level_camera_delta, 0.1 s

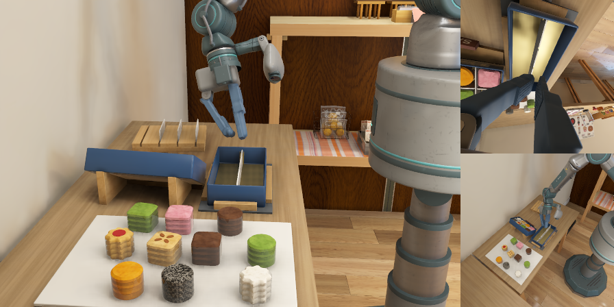R 17 308 935, 21 86 -47, 96 -28 -9, 8. Base. Camera 416, 0 35 94, 100 0 0

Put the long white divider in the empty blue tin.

R476471478502504511539
